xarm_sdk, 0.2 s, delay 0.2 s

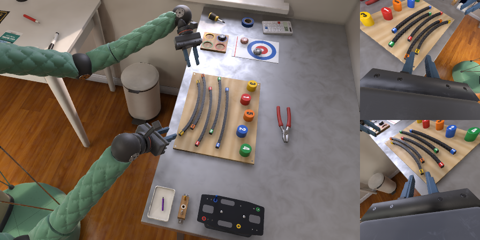R 759 263 67, 50 67 -54, 80 -60 -1, 29. L 797 630 68, 36 -75 -55, -91 -42 -2, 28. Camera 873 -281 935, -8 57 -82, 99 15 1
right.set_servo_cartesian([759.2, 263.5, 67.4, -178.9, -57.3, 51.9])
right.set_gripper_position(221)
left.set_servo_cartesian([797.4, 630.1, 67.6, -178.4, -56.4, -66.4])
left.set_gripper_position(215)

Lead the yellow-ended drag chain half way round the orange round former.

right.set_servo_cartesian([762.7, 273.9, 59.8, -180.2, -56.5, 51.6])
left.set_servo_cartesian([807.5, 627.5, 59.6, -180.1, -55.4, -68.4])
